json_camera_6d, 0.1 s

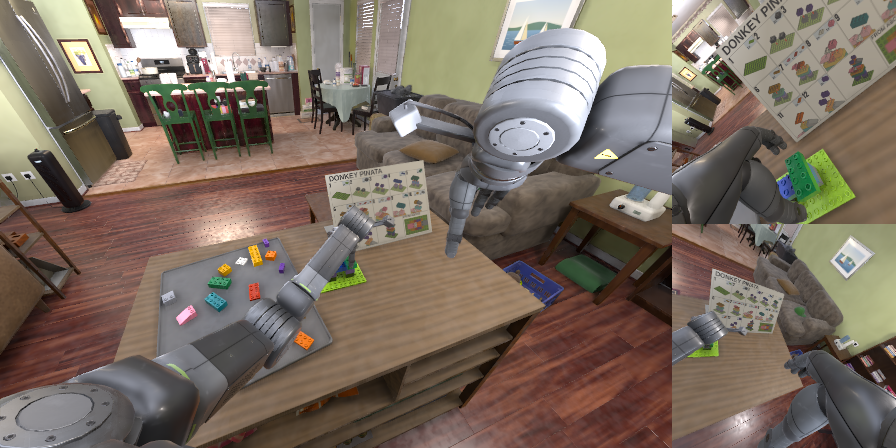R 186 3 392, 0 81 59, 43 -53 73, 96, tips 15 -12 123, 21 106 124, 4 106 125, -13 107 122, -28 104 102. L 33 96 815, 0 81 59, 30 56 -77, 80, tips 15 1 124, 23 -95 125, 6 -94 125, -10 -42 59, -22 -41 52. Base. Camera 661, 0 -81 -59
{"right": {"position": [0.186, 0.003, 0.392], "rotation": [-0.902, -0.252, 0.350, 0.431, -0.531, 0.730], "gripper": 0.096, "thumb": [0.015, -0.012, 0.123], "index": [0.021, 0.106, 0.124], "middle": [0.004, 0.106, 0.125], "ring": [-0.013, 0.107, 0.122], "little": [-0.028, 0.104, 0.102]}, "left": {"position": [0.033, 0.096, 0.815], "rotation": [0.954, -0.177, 0.241, 0.299, 0.562, -0.771], "gripper": 0.080, "thumb": [0.015, 0.001, 0.124], "index": [0.023, -0.095, 0.125], "middle": [0.006, -0.094, 0.125], "ring": [-0.010, -0.042, 0.059], "little": [-0.022, -0.041, 0.052]}, "base": [0.000, 0.000, 0.000]}

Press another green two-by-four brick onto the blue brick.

{"right": {"position": [0.185, 0.003, 0.392], "rotation": [-0.902, -0.251, 0.350, 0.431, -0.531, 0.729], "gripper": 0.096, "thumb": [0.015, -0.012, 0.123], "index": [0.021, 0.106, 0.124], "middle": [0.004, 0.106, 0.125], "ring": [-0.013, 0.107, 0.122], "little": [-0.028, 0.104, 0.102]}, "left": {"position": [-0.014, 0.092, 0.805], "rotation": [0.925, -0.225, 0.307, 0.381, 0.544, -0.748], "gripper": 0.085, "thumb": [0.015, 0.004, 0.124], "index": [0.023, -0.096, 0.125], "middle": [0.006, -0.097, 0.125], "ring": [-0.010, -0.040, 0.065], "little": [-0.021, -0.040, 0.058]}, "base": [0.000, 0.000, 0.000]}
